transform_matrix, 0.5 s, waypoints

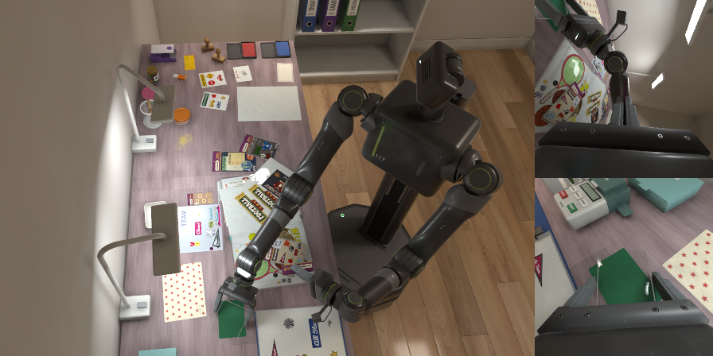R 792 -163 19, 64 18 -74, 27 -96 -1, 101. L 606 -60 232, -2 -98 -20, 3 -20 98, 2. Camera 1161 189 1596, -46 -32 -83, -63 77 5
right matrix: 0.718 0.265 0.643 0.792 0.192 -0.964 0.184 -0.163 0.669 -0.009 -0.743 0.019; gripper: 0.101
left matrix: 0.999 0.031 -0.017 0.606 -0.011 -0.204 -0.979 -0.060 -0.034 0.979 -0.203 0.232; gripper: 0.002

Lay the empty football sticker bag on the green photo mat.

right matrix: 0.719 0.265 0.642 0.791 0.192 -0.964 0.184 -0.164 0.668 -0.009 -0.744 0.020; gripper: 0.110
left matrix: 0.999 0.031 -0.017 0.606 -0.011 -0.204 -0.979 -0.060 -0.034 0.978 -0.204 0.231; gripper: 0.000
